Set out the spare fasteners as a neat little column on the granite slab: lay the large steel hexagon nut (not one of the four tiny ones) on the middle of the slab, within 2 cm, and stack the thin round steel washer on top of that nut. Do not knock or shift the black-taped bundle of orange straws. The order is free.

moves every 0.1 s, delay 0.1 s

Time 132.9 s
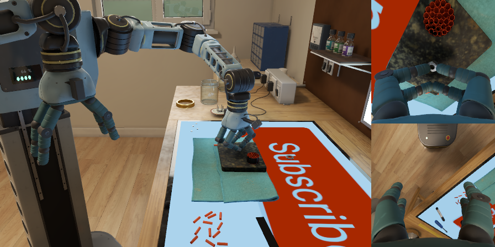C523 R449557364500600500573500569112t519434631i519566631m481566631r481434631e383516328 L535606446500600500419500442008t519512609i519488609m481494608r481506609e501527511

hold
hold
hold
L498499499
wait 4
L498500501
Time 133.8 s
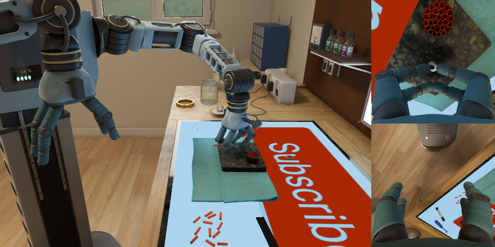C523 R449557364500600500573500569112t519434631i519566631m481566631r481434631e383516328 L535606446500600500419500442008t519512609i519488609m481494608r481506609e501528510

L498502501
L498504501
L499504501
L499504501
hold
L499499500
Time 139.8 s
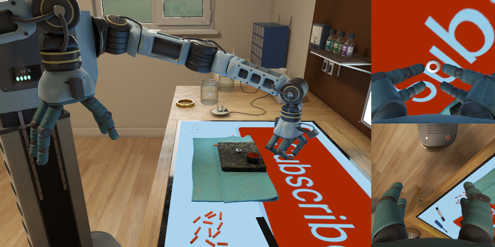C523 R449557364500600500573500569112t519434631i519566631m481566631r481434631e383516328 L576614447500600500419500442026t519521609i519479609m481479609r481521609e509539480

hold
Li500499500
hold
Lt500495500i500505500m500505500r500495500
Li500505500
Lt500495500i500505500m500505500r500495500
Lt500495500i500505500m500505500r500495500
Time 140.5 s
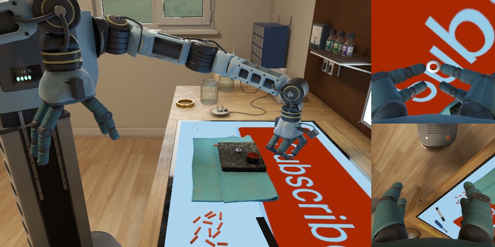C523 R449557364500600500573500569112t519434631i519566631m481566631r481434631e383516328 L576614447500600500419500442018t519517609i519483609m481483609r481517609e509539481

Lt500495500i500505500m500505500r500495500
Lt500501500i500499500m500505500r500495500
Lt500502500i500499500m500505500r500495500
Lm500505500r500495500
L498499500m500505500r500495500
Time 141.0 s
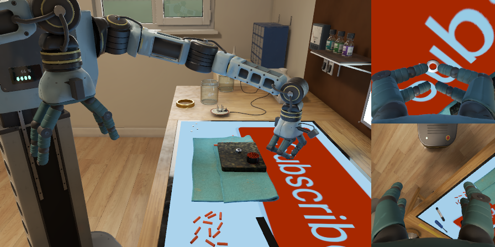C523 R449557364500600500573500569112t519434631i519566631m481566631r481434631e383516328 L576614447500600500419500442015t519515609i519484609m481490609r481510609e509539481

Lm500505500r500495500
Lt500499499i500502499m500500499r500500499
Lt500497499i500505498m500502498r500498498
Lt500496498m500503497r500497497
Li500504498
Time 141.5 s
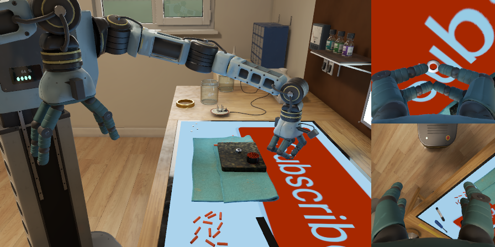C523 R449557364500600500573500569112t519434631i519566631m481566631r481434631e383516328 L576614446500600500419500442013t519515608i519486609m481493608r481507608e509539481

hold
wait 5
L498496500
L498492500
L496488501
L494486501500499500500
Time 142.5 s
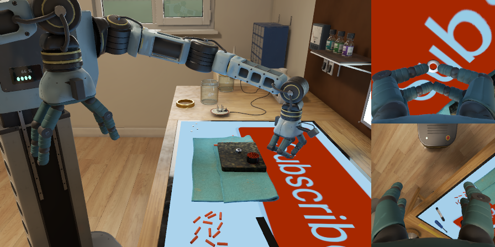C523 R449557364500600500573500569112t519434631i519566631m481566631r481434631e383516328 L576612446500600500419500442013t519515608i519486609m481494608r481506608e509538482

L486484500500496500500
L476482500500494500500
L464480500500493500500
L454479501500492500500
L445478501500492501500
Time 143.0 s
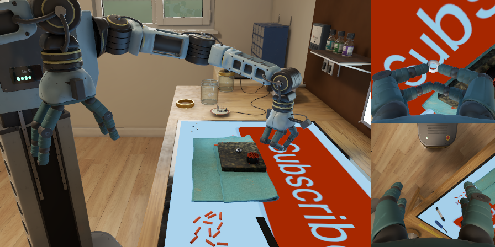C523 R449557364500600500573500569112t519434631i519566631m481566631r481434631e383516328 L565604446501600500424501436013t519514608i519486609m481494608r481506608e507534496

L439479501500491501500
L438482500500492501500
L440486500500492501500
L447494500500492502500
L456501500499492502500
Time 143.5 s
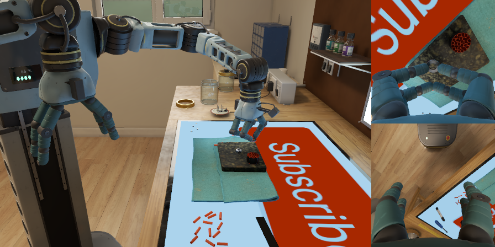C523 R449557364500600500573500569112t519434631i519566631m481566631r481434631e383516328 L540598446502600501432502427013t519514608i519486609m481494608r481506608e501527510

L470507500499493502500
L482510500500495501500
L491508500500497501500
hold
hold
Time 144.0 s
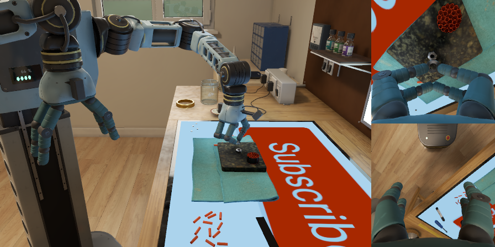C523 R449557364500600500573500569112t519434631i519566631m481566631r481434631e383516328 L533601446500600500437500422013t519514608i519486609m481494608r481506608e500526513

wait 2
L500501499
L502503498
L503504498
L503505498
L503505498
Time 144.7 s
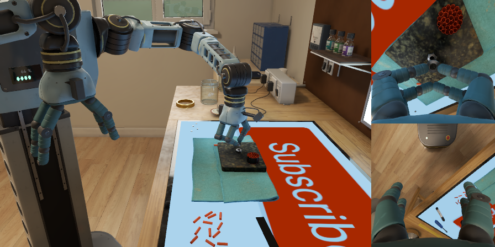C523 R449557364500600500573500569112t519434631i519566631m481566631r481434631e383516328 L534602446500600500437500422013t519514608i519486609m481494608r481506608e500527512

L502505498
L501504498
L500504499
L499504500
L499504500
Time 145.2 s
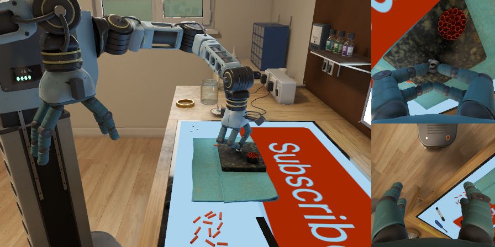C523 R449557364500600500573500569112t519434631i519566631m481566631r481434631e383516328 L535605445500600500437500422013t519514608i519486609m481494608r481506608e501528510

L499503500
L499503500
hold
L498502500t500498500m500502499r500498499
Lt500499500i500501500m500501500r500499500
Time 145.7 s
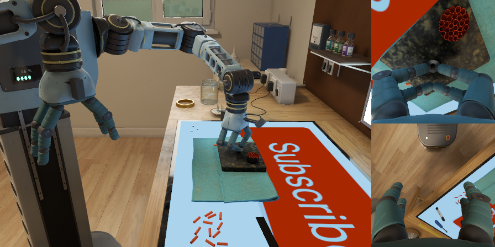C523 R449557364500600500573500569112t519434631i519566631m481566631r481434631e383516328 L535606445500600500437500422013t519514608i519486609m481494608r481506608e501528510

Lt500501500i500499500m500499500r500501500
L499499500t500504500i500496500m500497500r500503500
Lt500506500i500494500m500495500r500505500
Lt500509500i500490500m500487500r500513500
Lt500504500i500496500
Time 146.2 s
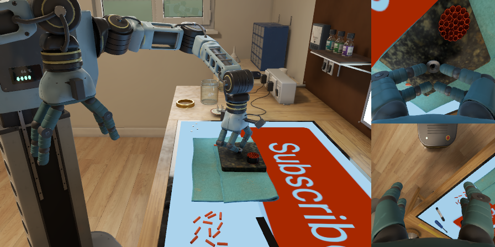C523 R449557364500600500573500569112t519434631i519566631m481566631r481434631e383516328 L535606445500600500437500422024t519520609i519480609m481488609r481512609e501528510

Lt500501500
Lm500496500r500504500
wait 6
L499496500
L499492500
L499488500
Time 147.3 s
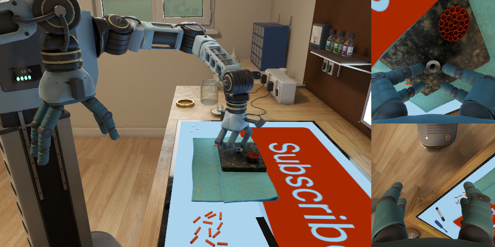C523 R449557364500600500573500569112t519434631i519566631m481566631r481434631e383516328 L535606445500600500437500422027t519521609i519479609m481479609r481521609e501528510

L498485501t500505502i500495502m500495502r500505502
L498479501t500514509i500485510m500484510r500516510
L496473501t500513509m500485510
L493464502t500510507
L490457503
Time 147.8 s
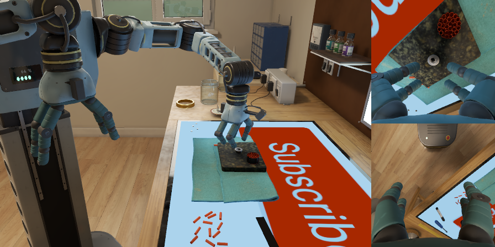C523 R449557364500600500573500569112t519434631i519566631m481566631r481434631e383516328 L534598445500600500437500422052t519534617i519466617m481466617r481534617e500525513

L487458504i500498501
L486463504
L488472503
L491480502
L495488501
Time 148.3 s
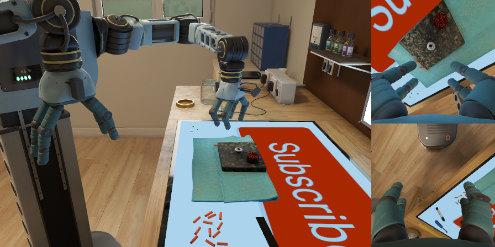C523 R449557364500600500573500569112t519434631i519566631m481566631r481434631e383516328 L530582447501600500437500422057t519537619i519464619m481464619r481536619e497521516

hold
hold
hold
hold
hold
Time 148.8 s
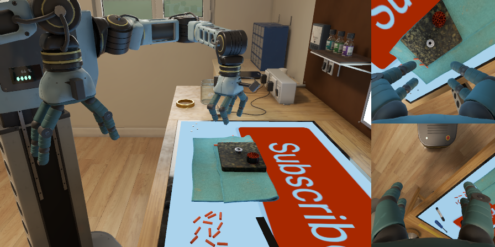C523 R449557364500600500573500569112t519434631i519566631m481566631r481434631e383516328 L529580447500600500437500422057t519537619i519464619m481464619r481536619e497521516

hold
hold
hold
hold
hold
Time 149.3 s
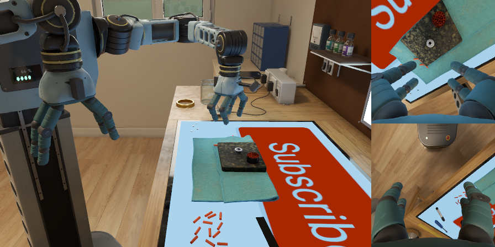C523 R449557364500600500573500569112t519434631i519566631m481566631r481434631e383516328 L529580447500600500437500422057t519537619i519464619m481464619r481536619e497521516

done
